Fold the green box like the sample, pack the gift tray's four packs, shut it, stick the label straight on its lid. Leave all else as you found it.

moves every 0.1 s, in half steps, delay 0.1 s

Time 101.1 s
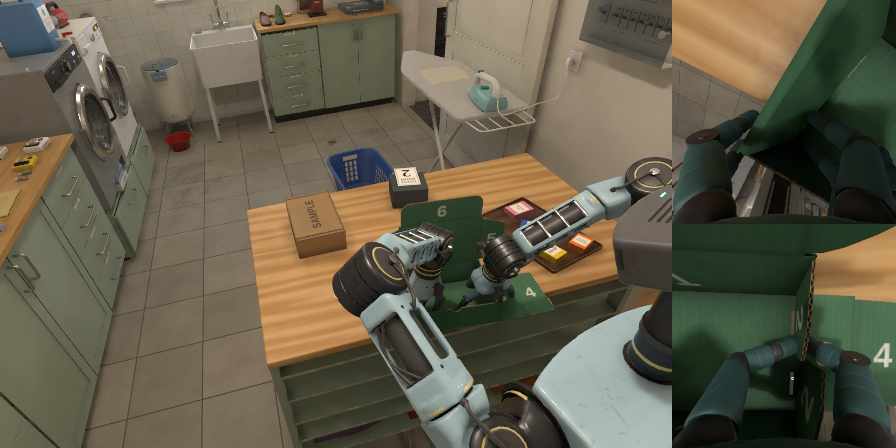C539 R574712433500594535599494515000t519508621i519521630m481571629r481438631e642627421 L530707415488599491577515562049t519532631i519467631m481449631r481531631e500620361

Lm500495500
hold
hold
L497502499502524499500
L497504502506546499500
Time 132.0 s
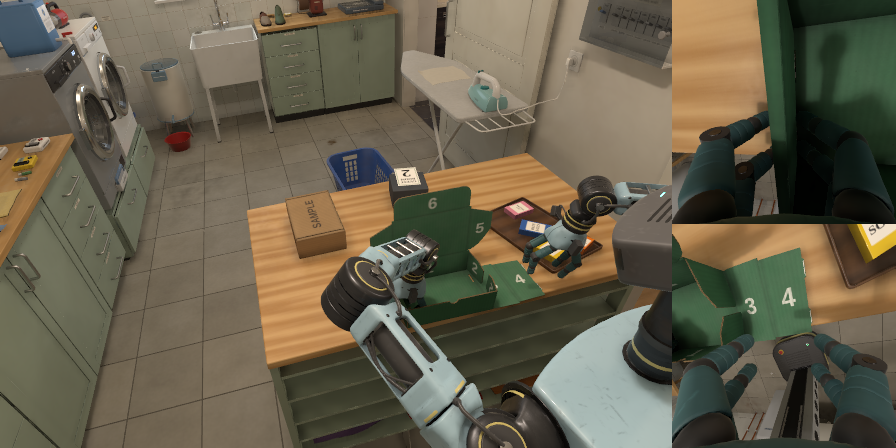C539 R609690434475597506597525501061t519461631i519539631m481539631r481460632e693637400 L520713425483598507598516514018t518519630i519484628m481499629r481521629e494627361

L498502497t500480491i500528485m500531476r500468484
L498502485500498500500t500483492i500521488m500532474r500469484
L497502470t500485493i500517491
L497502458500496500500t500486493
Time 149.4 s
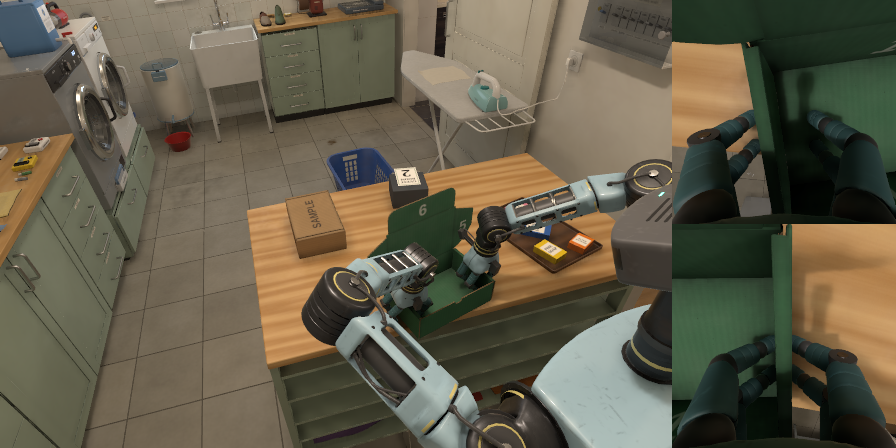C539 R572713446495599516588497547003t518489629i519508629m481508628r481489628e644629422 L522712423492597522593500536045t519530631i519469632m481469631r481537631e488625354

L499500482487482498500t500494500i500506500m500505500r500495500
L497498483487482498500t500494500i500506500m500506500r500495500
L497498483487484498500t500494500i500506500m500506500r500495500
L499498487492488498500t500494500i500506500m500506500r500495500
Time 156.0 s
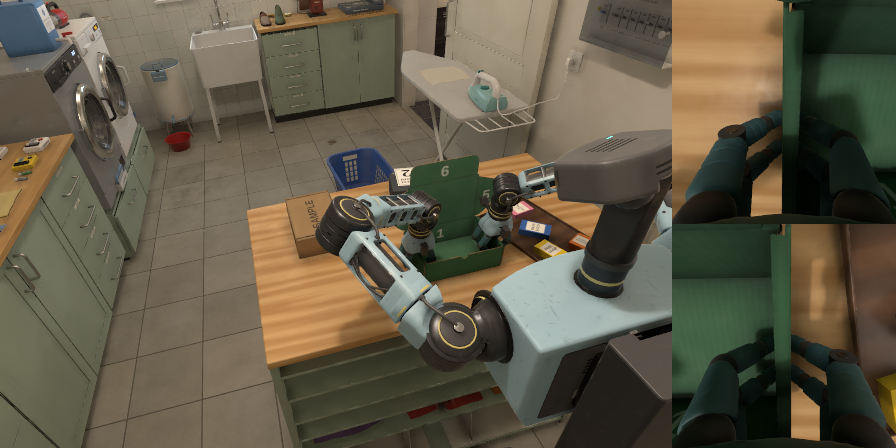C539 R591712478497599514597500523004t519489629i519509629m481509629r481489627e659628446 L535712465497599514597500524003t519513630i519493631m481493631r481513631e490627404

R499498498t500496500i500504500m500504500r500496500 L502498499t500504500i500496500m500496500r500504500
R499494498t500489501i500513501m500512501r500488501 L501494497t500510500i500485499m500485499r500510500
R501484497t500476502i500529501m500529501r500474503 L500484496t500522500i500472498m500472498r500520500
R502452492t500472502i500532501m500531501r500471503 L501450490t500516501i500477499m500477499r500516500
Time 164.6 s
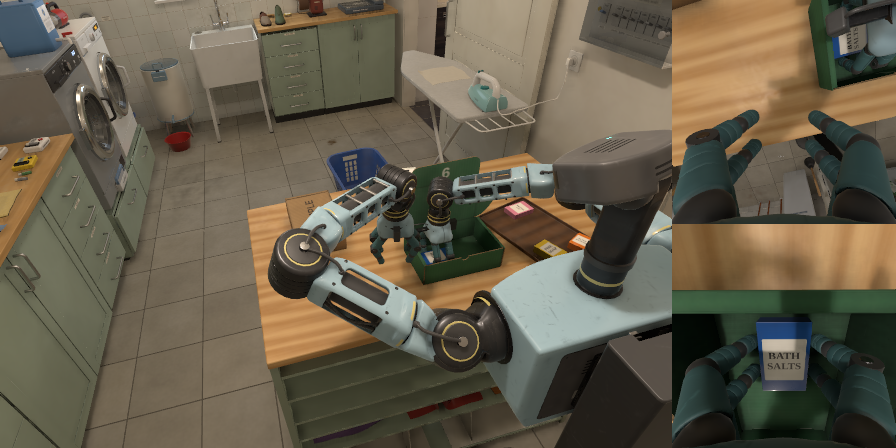C539 R551713472500600500476500597061t518461631i519538631m481538631r481462631e621639445 L518678440501599510600500498050t519533631i519466631m481466631r481532631e471620373

Rt500497500i500504500m500504500
hold
hold
R502486499
R502466499
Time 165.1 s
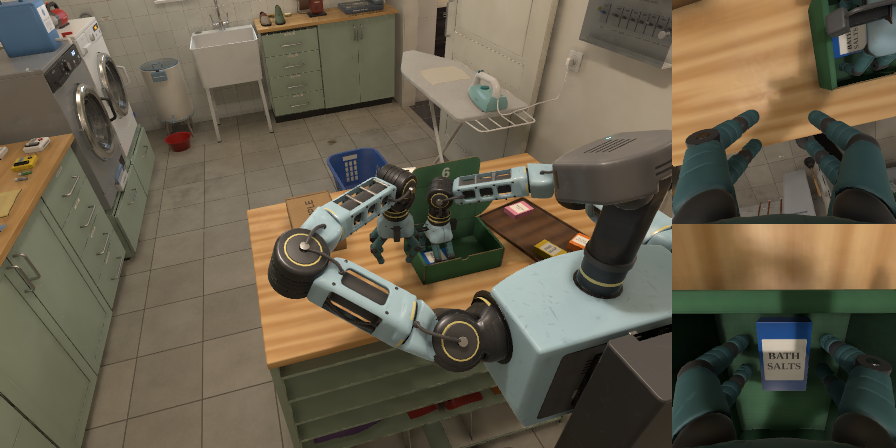C539 R551713472500600500476500597073t518456631i519545631m481544631r481456631e621639445 L518678440501599511600500498050t519533631i519466631m481466631r481532631e471620373

R503446498
R503434498
R514422497499502503500
R532406496498500505500
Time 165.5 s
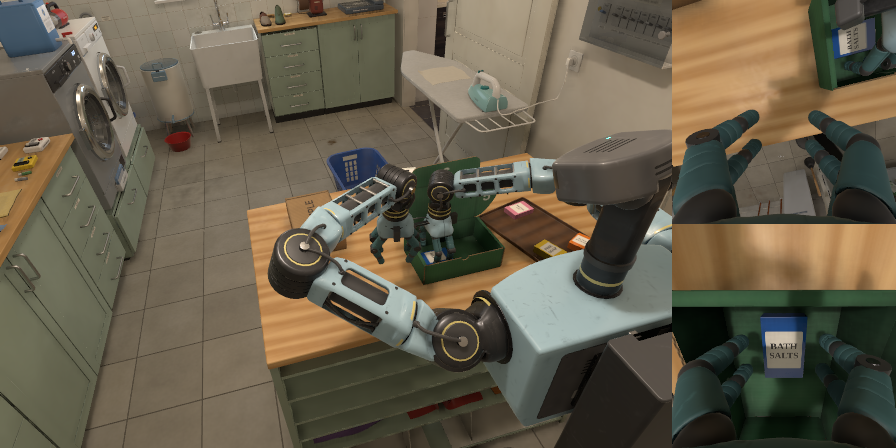C539 R551705472500600500476500597072t518456631i519545631m481544631r481456631e622634445 L518678440501599511600500498050t519533631i519466631m481466631r481532631e471620373

R571412499497500511500
R614434507495500519500
R648458516492500527500e685482511
R667472521491500533500e699500496
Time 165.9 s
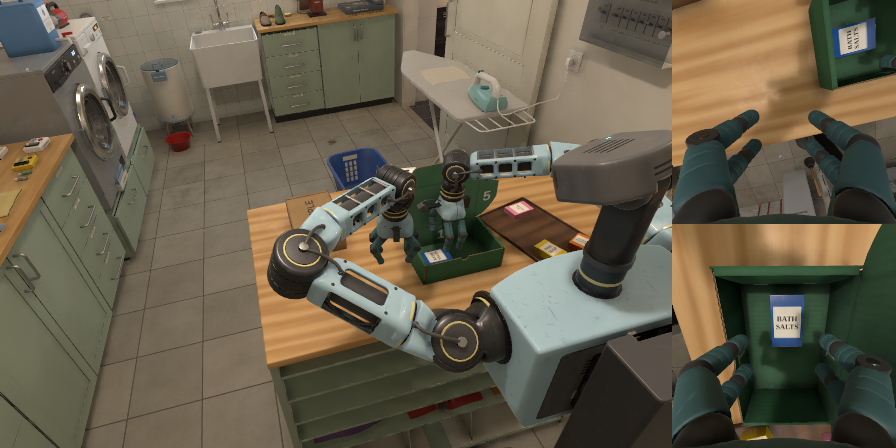C539 R559693472494600499476499597072t518456631i519545631m481544631r481456631e635628447 L518678440501599511600499498050t519533631i519466631m481466631r481532631e471620373

R664486519493512529500e687510478
R649500513496534521500e661514465
R631514505497558511500
R617522501497576504500
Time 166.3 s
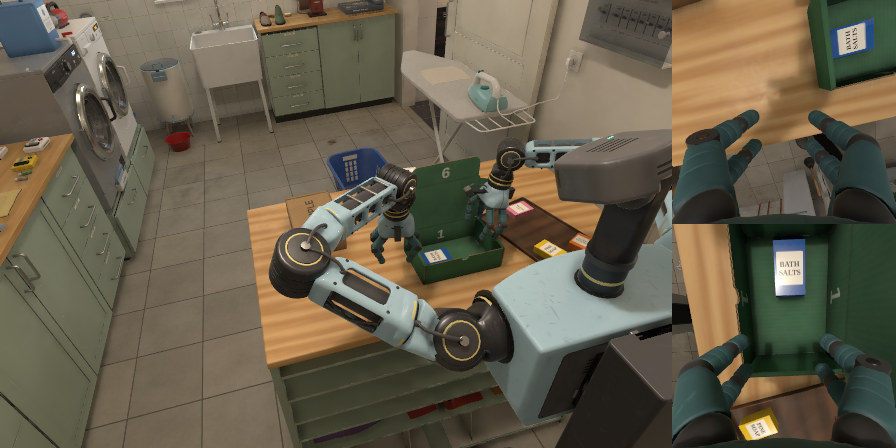C539 R587690476477597498486499599072t518456631i519545631m481544631r481456631e671629443 L518678440501599511600500498050t519533631i519466631m481466631r481532631e471620373

R609526499498586501500
R606528498498590501500
R605528499498590501500
R604526497500592500500e569512448
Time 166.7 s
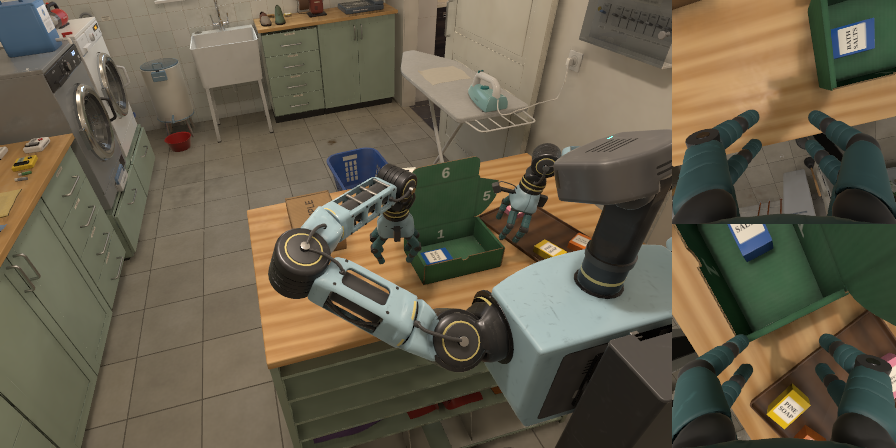C539 R605694476477597508533500595072t518456631i519545631m481544631r481456631e686631434 L518678440501599511600500499050t519533631i519466631m481466631r481532631e471620373

R604522497499590498500
R604518494499590498500
R595516490499574498500
R577514487500548500500
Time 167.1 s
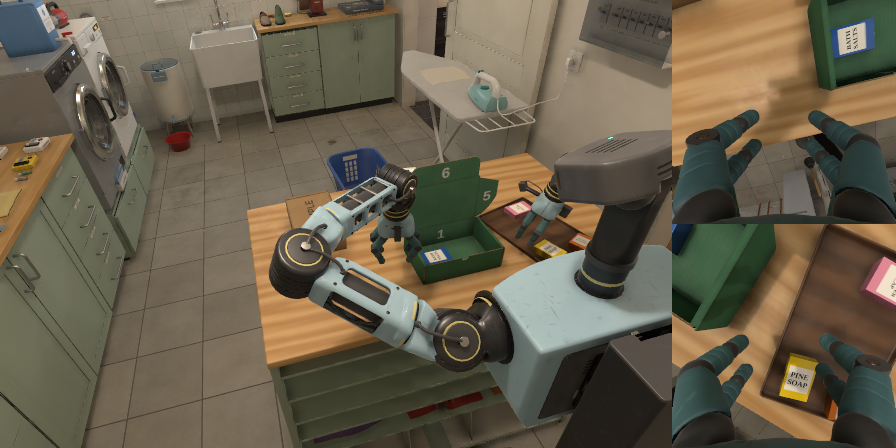C539 R622698476483597518574500567072t518456631i519545631m481544631r481456631e697635425 L518678440501599510600500499050t519533631i519466631m481466631r481532631e471620373

R555510488
hold
R513502495
hold
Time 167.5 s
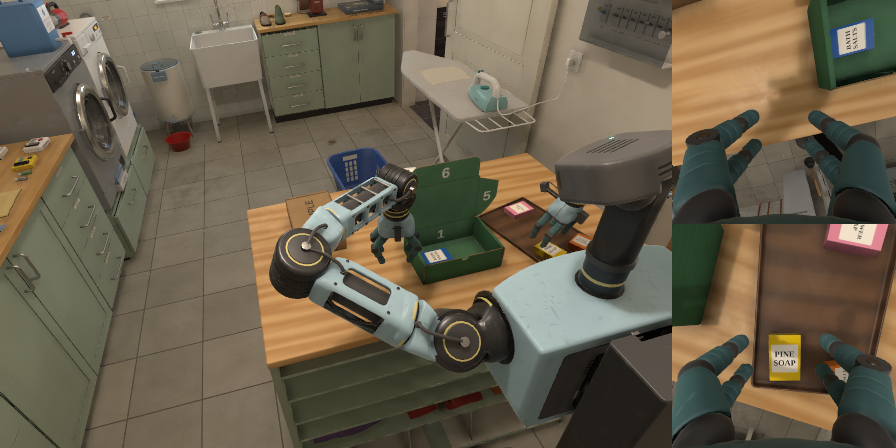C539 R630699475486597521583501555072t518456631i519545631m481544631r481456631e701637421 L518678440500599511600500499050t519533631i519466631m481466631r481532631e471620373

hold
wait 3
R498498497
hold
hold
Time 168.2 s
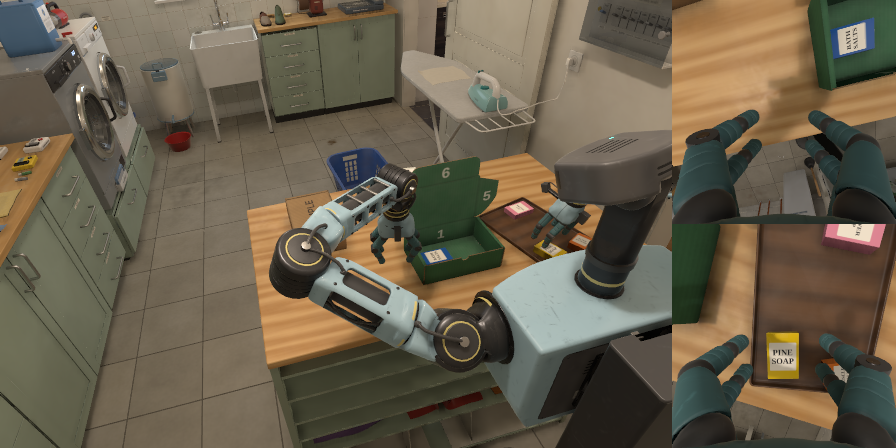C539 R631699475486597520583500555072t518456631i519545631m481544631r481456631e701638421 L518678440500599511600500498050t519533631i519466631m481466631r481532631e471620373

hold
hold
R499534494t500506500i500495500m500495500r500505500
R500566491
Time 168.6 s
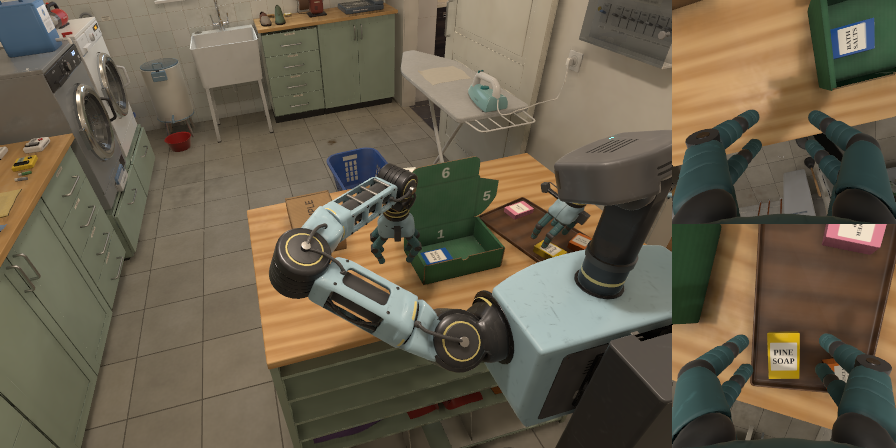C539 R630699474486597520583500555072t518456631i519545631m481544631r481456631e701637421 L518678440500599511600500498050t519533631i519466631m481466631r481532631e471620373

R500574491t500506500m500495500r500505500
R501558493t500505500i500495500m500495500r500505500
R500532496t500505500i500495500m500495500r500505500
Rt500505500i500495500m500495500r500505500
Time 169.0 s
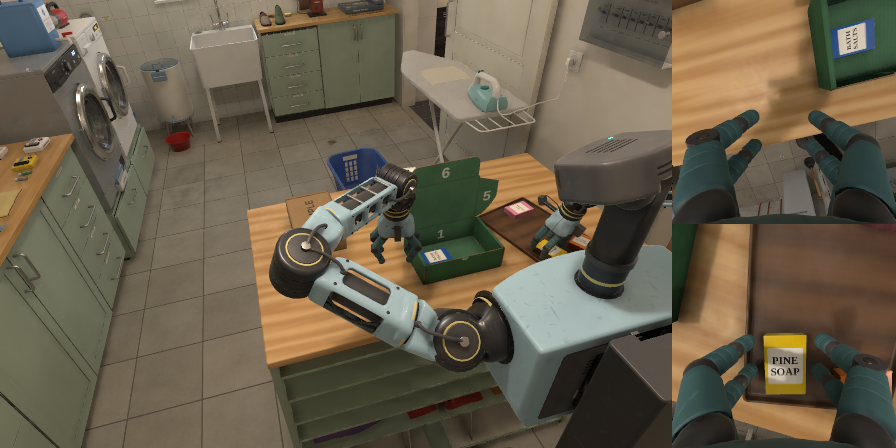C539 R630711474486597520583500555058t518464631i519538631m481538631r481462631e701640422 L518678440500599510600500499050t519533631i519466631m481466631r481532631e471620373

Rt500505500i500495500m500495500r500505500
Rt500505500i500495500m500495500r500505500
Rt500505500i500495500m500495500r500505500
Rt500505500i500495500m500495500r500505500
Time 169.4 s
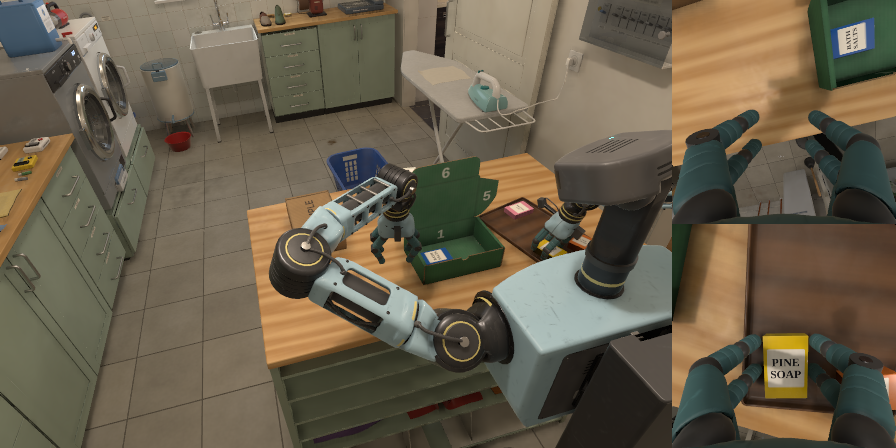C539 R630711473486597520583500555047t518470631i519533631m481533631r481468631e701640422 L518678440500599511600500499050t519533631i519466631m481466631r481532631e471620373

Rt500500501i500495500m500495500r500505500
Rt500499500i500500499m500501500r500505500
Rt500503499i500496499m500497499r500503499
Rt500508498i500491498m500491498r500509498
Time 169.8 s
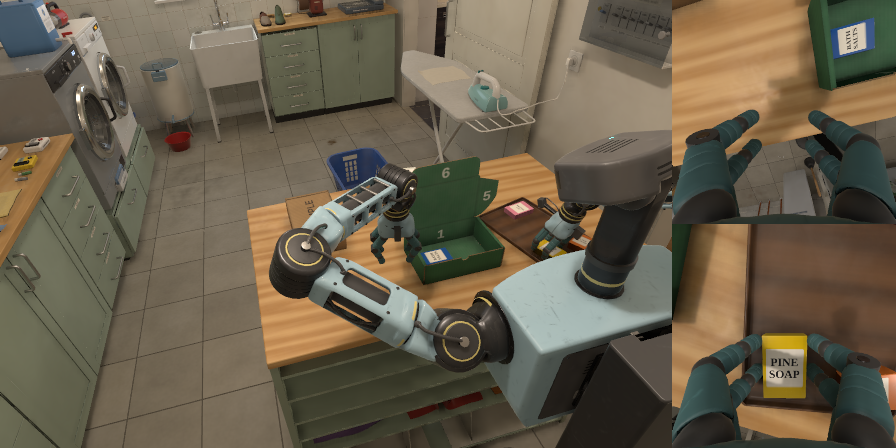C539 R630711474486597520583500555045t518471631i519532631m481532631r481470631e701640422 L518678440500599510600500499050t519533631i519466631m481466631r481532631e471620373

Rt500511498i500484497m500484497r500515497
Rt500510498i500483496m500483496r500516496
R501492497
R501478497
R484454500500494500500i500484497
R456426504500482500500
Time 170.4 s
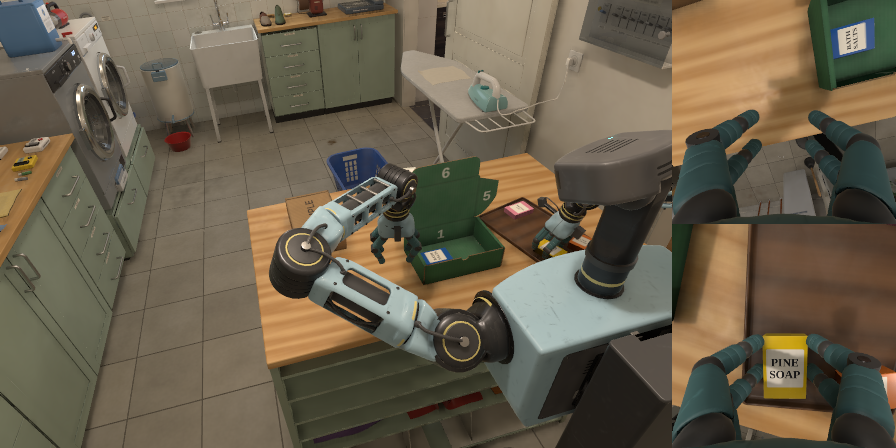C539 R630709473486597520583500555042t518472631i519531631m481530631r481471631e701640422 L518678440500599510600500498050t519533631i519466631m481466631r481532631e471620373

R428414506500462500500
R407422506500438500500
R395440504500418500500
R389454502500408500500
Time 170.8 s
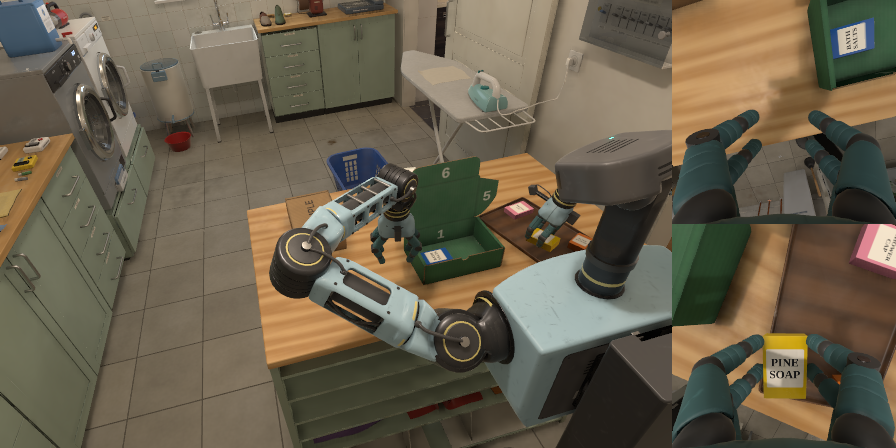C539 R619697475482597517568500573042t518472631i519531631m481530631r481471631e693634429 L518678440500599511600500499050t519533631i519466631m481466631r481532631e471620373

R389462502500404500500
R388466501501404502500
R390468500501404502500
R388470501501404502500
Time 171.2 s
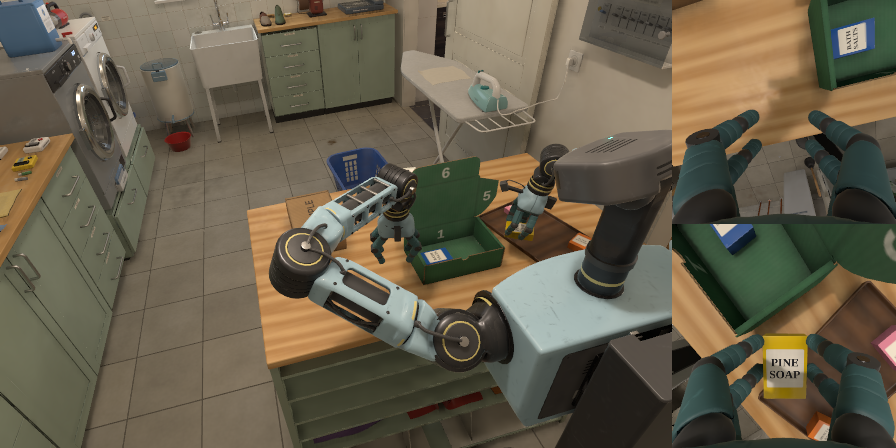C539 R601691475477597505522500598042t518472631i519531631m481530631r481471631e680631439 L518678440500599510600500498050t519533631i519466631m481466631r481532631e471620373

R379480501499418503500e386496550
R364502503499442503500e371504547
R368518501501468502500e374506536
R393524500
